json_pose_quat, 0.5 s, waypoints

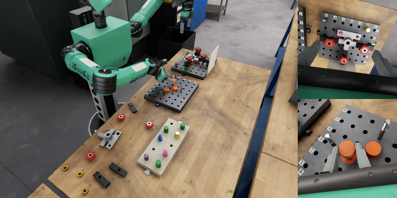R 509 152 70, 51 59 -62, 76 -66 0, 33. L 386 453 285, 0 -1 -100, -18 98 -1, 110. Base. Camera 1071 -683 824, -50 54 -67, 75 66 -4
{"right": {"position": [0.509, 0.152, 0.070], "rotation": [0.180, -0.819, -0.374, -0.396], "gripper": 0.033}, "left": {"position": [0.386, 0.453, 0.285], "rotation": [0.002, 0.090, -0.996, 0.003], "gripper": 0.110}, "base": [0.000, 0.000, 0.000]}

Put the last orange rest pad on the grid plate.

{"right": {"position": [0.508, 0.151, 0.066], "rotation": [0.179, -0.819, -0.374, -0.396], "gripper": 0.000}, "left": {"position": [0.386, 0.453, 0.286]}}
